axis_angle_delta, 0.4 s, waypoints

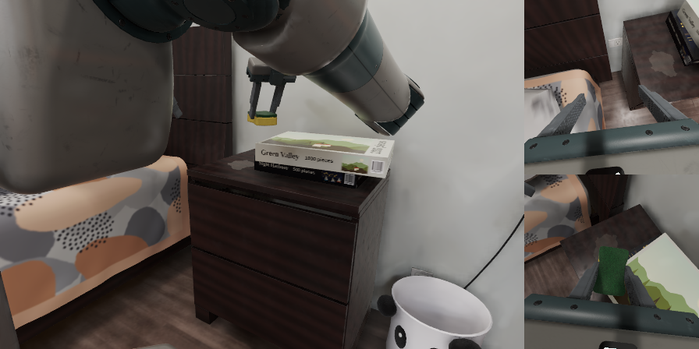R 668 95 783, 32 40 -86, 79 -62 0, 52. L 597 433 771, 54 -3 -84, -5 -100 0, 113. Camera -134 -397 874, 82 50 -29, 52 -85 2

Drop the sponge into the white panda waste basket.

right position: 3.3 -12.4 0.4; rotation: 0.01 0.00 -1.00 12.4; gripper: 5.1
left position: 0.0 0.0 0.0
